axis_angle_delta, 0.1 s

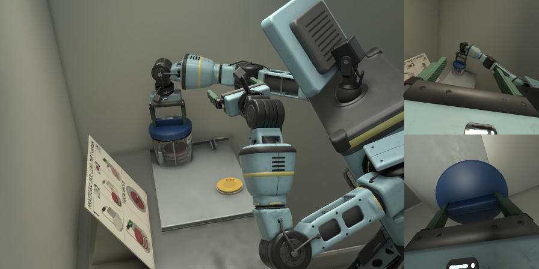R 628 -531 168, 0 -1 -100, 99 -10 0, 100. L 425 20 512, 26 -96 -7, -96 -27 7, 110. Base. Camera 525 1376 1098, -1 -89 -46, -99 6 -10

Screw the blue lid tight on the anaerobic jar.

right position: -0.1 0.0 -1.8; rotation: 0.00 0.00 -1.00 20.2; gripper: 9.0
left position: 0.1 -0.1 0.0; rotation: 0.73 0.68 0.04 0.1
base: 0.0 0.0 0.0
